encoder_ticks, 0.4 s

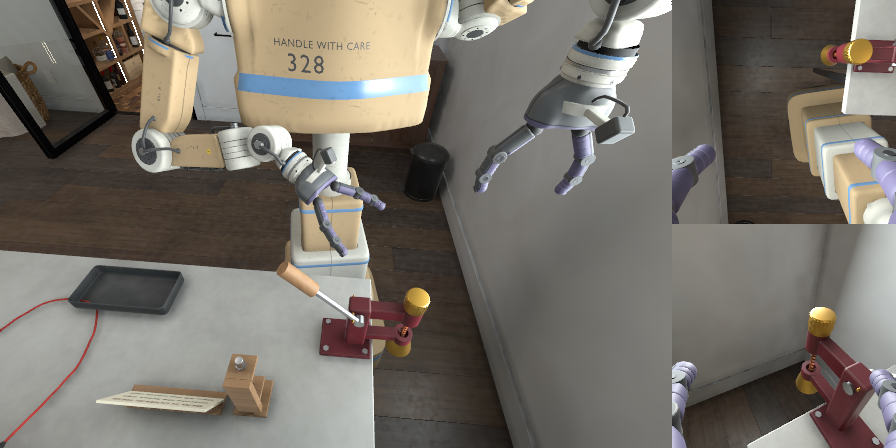R joints 13 26 -62 128 -1 -49 116, 327 27 221, 57 70 -43, 78 -63 0, 126, tips 0 -74 146, 0 74 147. L joints 129 25 -118 96 -77 34 -120, 404 240 365, -1 0 -100, -10 -100 0, 105, tips 0 61 146, 0 -60 147. Torso joints 626. Base. Camera 724 -80 619, -71 11 -70, 11 99 4
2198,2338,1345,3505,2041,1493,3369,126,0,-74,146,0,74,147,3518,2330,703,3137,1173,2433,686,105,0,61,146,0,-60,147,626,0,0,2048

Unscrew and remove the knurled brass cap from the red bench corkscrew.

2198,2339,1345,3505,2041,1493,3370,126,0,-74,146,0,74,147,3463,2244,659,3094,1275,2410,580,78,0,51,146,0,-42,147,626,0,0,2048
